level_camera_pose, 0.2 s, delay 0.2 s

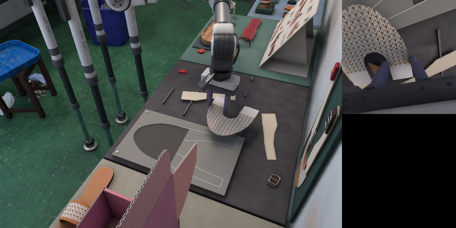R 125 637 697, 0 100 0, -86 0 50, 47. Base. Camera 1485, -4 69 72, 100 5 0
R531659424500600500414500550047 B500500500

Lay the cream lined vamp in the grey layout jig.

R522659421499600500434499575043
